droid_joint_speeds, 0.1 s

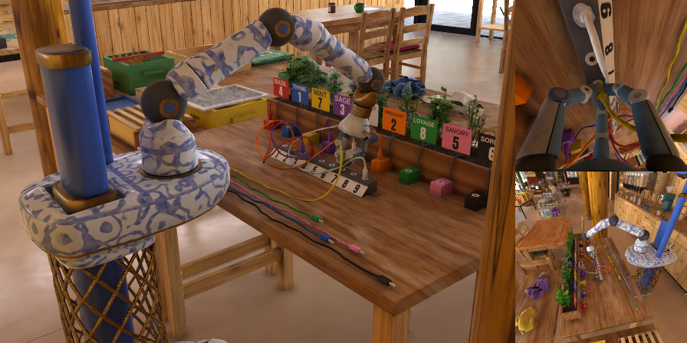R joints 12 57 -3 70 11 68 -160, 568 -87 882, -22 19 -96, -75 60 29, 6, tips 0 -12 144, 10 6 145, -8 6 145. Torso joints 578. Base. Camera -519 -1250 1505, 52 77 -38, 82 -57 -4

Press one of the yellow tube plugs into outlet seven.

[0.00, 0.05, 0.01, -0.02, 0.00, -0.03, 0.00, 0.73, 0.000, 0.000, 0.000, 0.000, 0.000, 0.000, 0.000, 0.000, 0.000, -0.001, 0.000, 0.000, 0.00]
